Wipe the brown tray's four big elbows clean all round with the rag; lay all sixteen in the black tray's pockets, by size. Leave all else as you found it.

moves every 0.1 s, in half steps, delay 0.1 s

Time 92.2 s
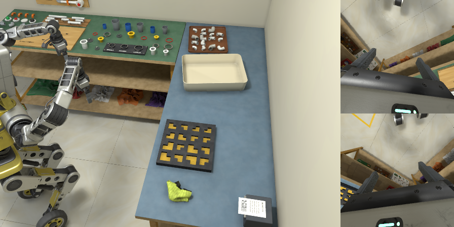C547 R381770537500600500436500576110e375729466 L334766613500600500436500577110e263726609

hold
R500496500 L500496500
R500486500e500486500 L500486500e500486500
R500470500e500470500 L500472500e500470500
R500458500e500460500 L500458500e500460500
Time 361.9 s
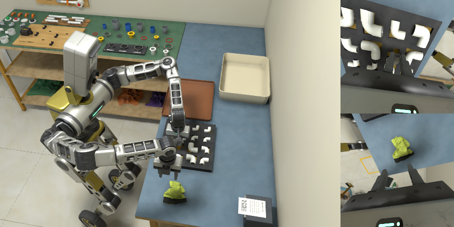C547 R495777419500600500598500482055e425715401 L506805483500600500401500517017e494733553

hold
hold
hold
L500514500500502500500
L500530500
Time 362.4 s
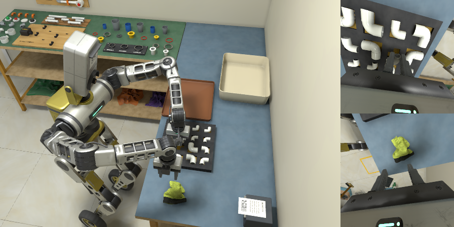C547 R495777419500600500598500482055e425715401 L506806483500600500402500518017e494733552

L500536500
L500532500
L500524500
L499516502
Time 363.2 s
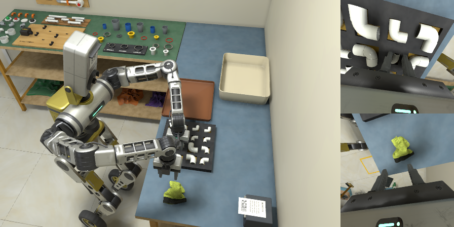C547 R495777419500600500598500482055e425715401 L506814484500600500402500518025e495737552

L501484498
L501468498
L500444500
L496422500500500500530
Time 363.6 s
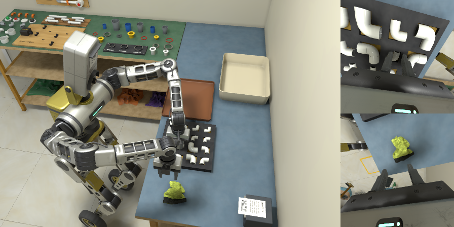C547 R495777419500600500598500482055e425715401 L506807484500600500402500518025e494734553

L488406497
L474402493e487448502
L449404487
L427412481
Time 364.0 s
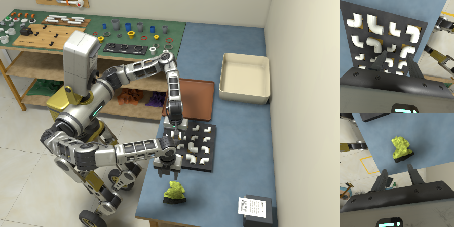C547 R495777419500600500598500482055e425715401 L500786482501600500402501518055e492724554

L409426477
L407438475
L425456480
L452472489
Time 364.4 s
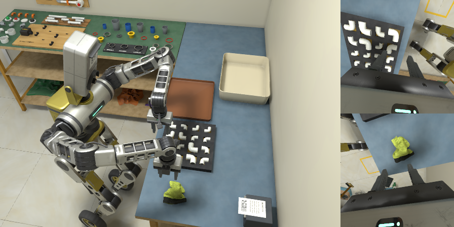C547 R495777418500600500598500482055e425715401 L481772477501600500402501518055e489716549

L477488495
hold
hold
hold
hold
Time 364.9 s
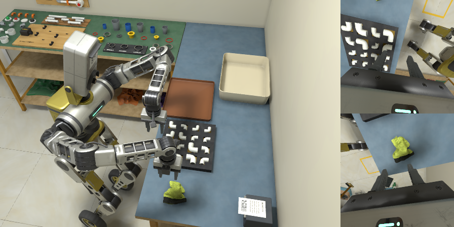C547 R495777419500600500598500482055e425715401 L479771477500600500402500518055e488715548

hold
B500500496
B500500488
B500500479
R499500497 B500500470
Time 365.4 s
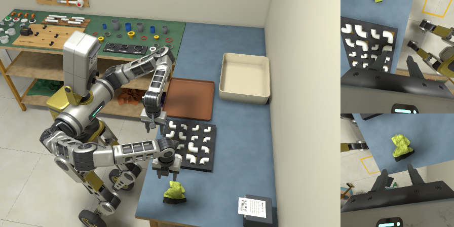C547 R492777415500600500598500479055e422715400 L478771474500600500402500521055e490715545

L498500499 B500500462
B500500455
R498500499 B500500448
B500500441
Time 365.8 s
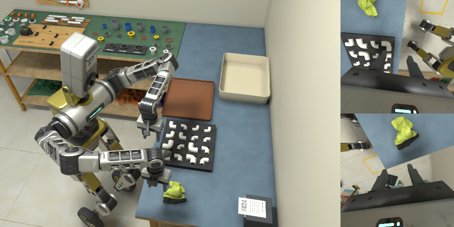C547 R480777402500600500594500466055e408715396 L473771462500600500406500534055e495715531

L499500497 B500500435
B500500430
B500500426
R498500499 B500500422
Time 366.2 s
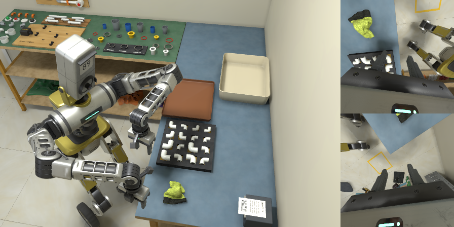C547 R458777384500600500585500447055e386715393 L464771444500600500415500553055e499715507

B500500420
B500500418
B500500417
B500500417
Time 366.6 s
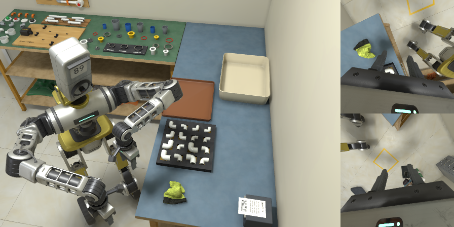C547 R427777370500600500570500428055e360715396 L448771427500600500430500572055e497715480

B500500418
B500500420
B500500424
B500500428
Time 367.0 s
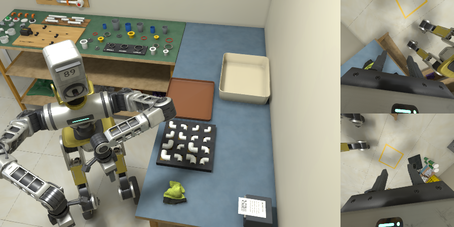C547 R394777364500600500550500414055e336715406 L428771415500600500450500586055e489715454

B500500432
B500500436
R502500501 B500500443
B500500450
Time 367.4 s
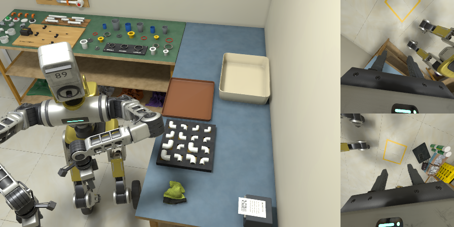C547 R368777365500600500533500406055e318715417 L411771408500600500467500594055e478715435

L502500501 B500500457
B500500465
R501500498 B500500473
B500500481
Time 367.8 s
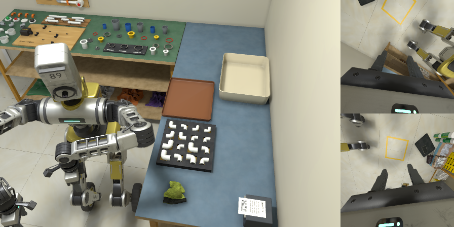C547 R354777368500600500522500403055e310715425 L401771406500600500478500598055e470715425

L503500499 B500500490
R502500501 B498500497
B492500501
B483500501
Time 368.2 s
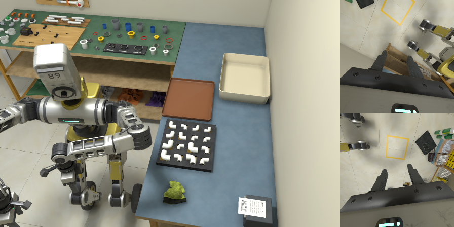C547 R352777369500600500521500402055e309715427 L400771407500600500479500598055e470715425

B473500500
B464500500
B456500500
B449500500
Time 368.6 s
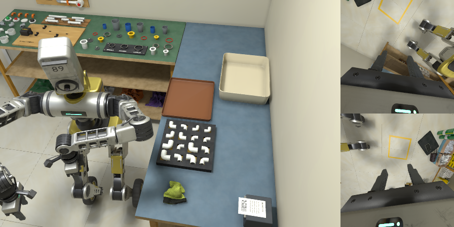C547 R353777384500600500521500402055e310715442 L401771421500600500479500598055e470715440

B444500500
B439500500
B435500500
B431500500
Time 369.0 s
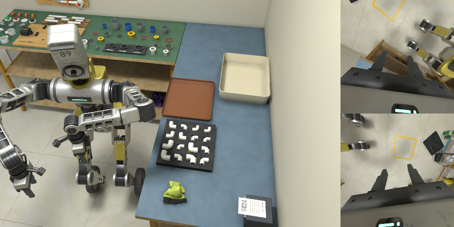C547 R354777410500600500521500402055e311715468 L402771447500600500479500598055e472715465

B430500501
B430500501
B431500500
B433500500
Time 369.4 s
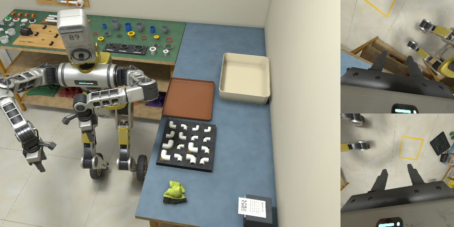C547 R356777440500600500521500402055e313715498 L404771478500600500479500598055e473715496

B437500500
B441500500
B447500500
B453500500
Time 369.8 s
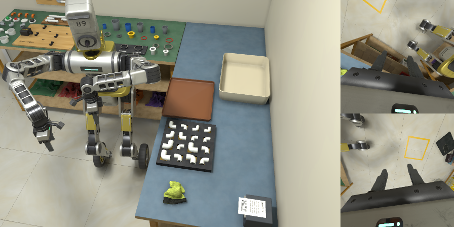C547 R357777466500600500521500402055e314715524 L405771504500600500479500598055e475715522

B461500500
B469500500
B478500500
B487500500
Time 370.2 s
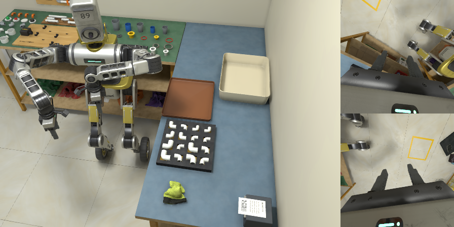C547 R358777481500600500521500402055e315715538 L405771518500600499479501598055e475715536

B496500502
B500500509
B501500520
R503500499 L502500501 B500500532
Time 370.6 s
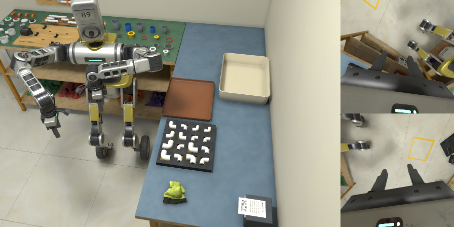C547 R361777480500600500524500403055e317715537 L408771519500600500477500597055e477715539

B499500544
B499500555
R502500501 L502500501 B500500564
B500500570
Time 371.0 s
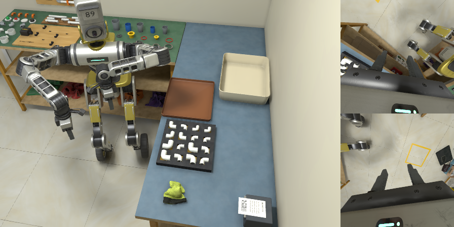C547 R383777477500600500538500408055e330715526 L423771523500600500462500592055e488715554

R503500499 L502500501500498500500 B500500574
B500500577
R502500501500498500500 B500500577
B500500575
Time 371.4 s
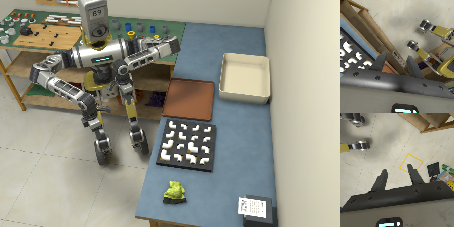C547 R414777479500600500559500419055e352715514 L443771533500600500441500581055e499715577

B500500571
B500500565
B500500557
R498500499 B500500548
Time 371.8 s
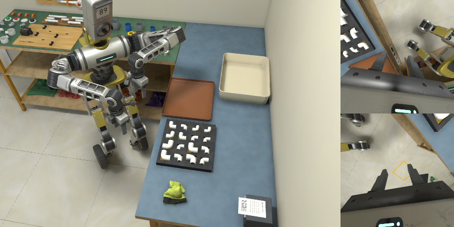C547 R440777486500600500574500433055e372715508 L458771544500600500426500567055e504715599

L499500497 B500500537
B500500524
R498500499 L498500499 B500500512
R497500498498502499500 L498500499500502500500
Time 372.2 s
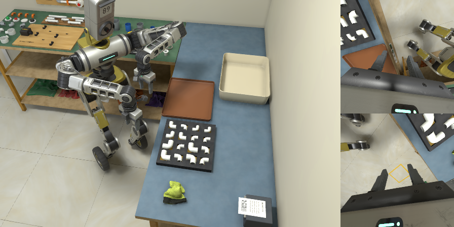C547 R450777490500600500579500439055e381715507 L463771550500600500421500561055e505715608

hold
R498500499500500500500
hold
hold
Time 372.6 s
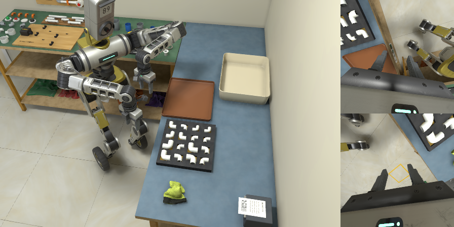C547 R450777490500600500579500438055e380715507 L463771549500600500422500562055e505715608

L510506499500488500460
L525512497500470500460
L546522493500446500476
L563530489500426500500
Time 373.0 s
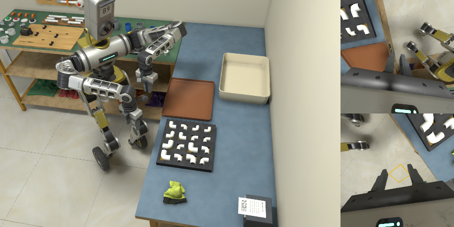C547 R450777490500600500579500438055e380715507 L468774549500600500410500543013e506716610

L573536489500414500500
L576538488500410500500e512510519
L576540491500408500500e509510515
L576538491500408500500e510514511
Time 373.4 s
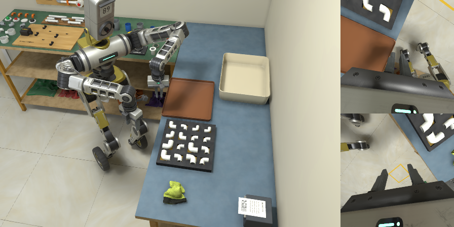C547 R450777490500600500579500438055e380715507 L484782546500600500402500479013e509719613

L577540489500410500500e509516505
L577540489498410499500
L577540489499408497500
L575544490501410498500
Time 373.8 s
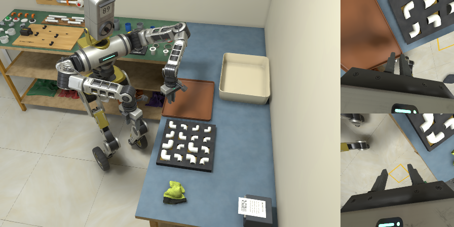C547 R450777490500600500579500438055e380715507 L501790544500600500438500422013e511723614

L566552489500418500500
L555560491500432500500
L534550495500458500500
L515534498498484499500
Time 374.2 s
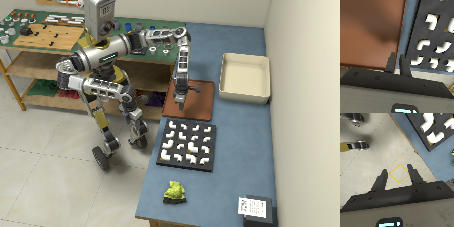C547 R450777490500600500579500438055e380715507 L512802542499600500482500402013e512728612

L503516499498496499500
hold
hold
L500498500
hold
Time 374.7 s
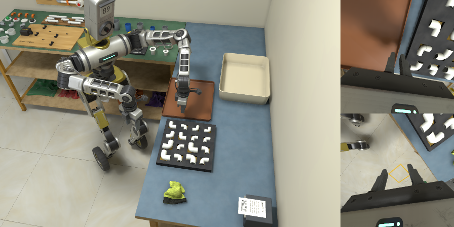C547 R450777490500600500579500438055e380715507 L513804542500600500484500401013e512729611

hold
L502520497
L501540494
L500550496e497516482
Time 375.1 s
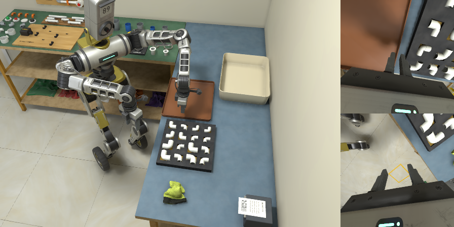C547 R450777490500600500579500438055e380715507 L513807542500600500484500401013e512731610

L502546497
L501538498500498500500
L500530500
L500518500
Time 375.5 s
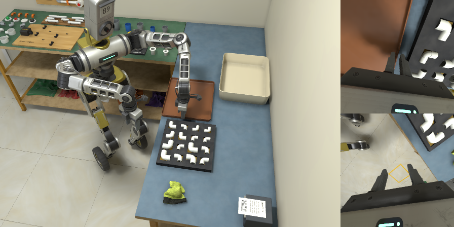C547 R450777490500600500579500438055e380715507 L513816541499600500485500401013e511735608

L500508500
hold
hold
L500500500500500500487
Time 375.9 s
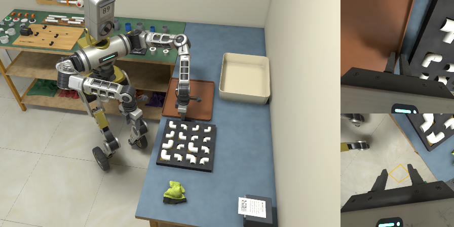C547 R450777490500600500579500438055e380715507 L513818541500600500485500401013e511735608

hold
hold
hold
L500500504
L502500513
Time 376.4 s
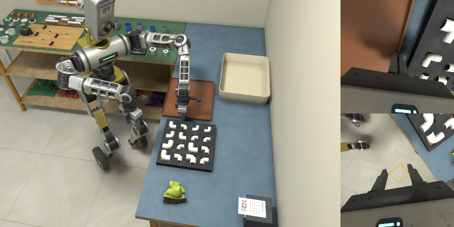C547 R450777490500600500579500438055e380715507 L513818541500600500485500401002e512735608

L506500532
L510500553
L514500572e521500572
L518500589e523510589
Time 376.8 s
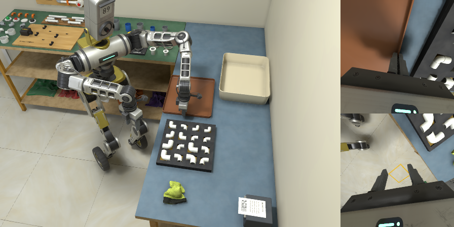C547 R450777490500600500579500438055e380715507 L515817551500600500485500401003e515734618

L519500599
L519500603e510512605
L520500604500498500500e503520610
L521500602e495524607
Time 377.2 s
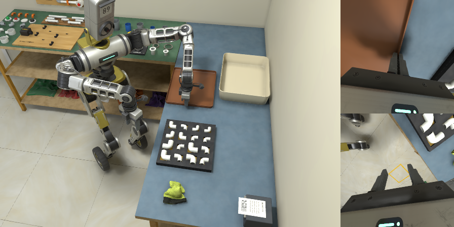C547 R450777490500600500579500438055e380715507 L519818573500600499485499401003e518737641

L520500601
L520500601
L521500602
L521500602502498501500
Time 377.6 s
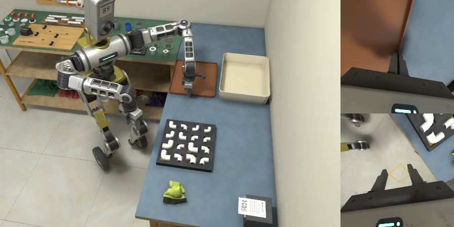C547 R450777490500600500579500438055e380715507 L524818595500600499485499401003e513743664

L519500603
L520500604501498498500
L521500602
L520500601500498500500
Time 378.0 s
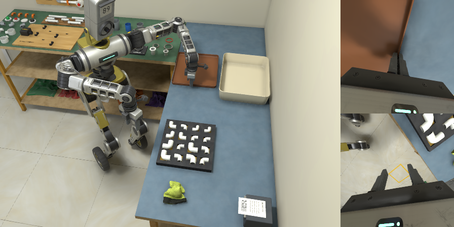C547 R450777490500600500579500438055e380715507 L529817617500600500486500401003e502750683

L520500601
L520500604
L521500602
L520500601
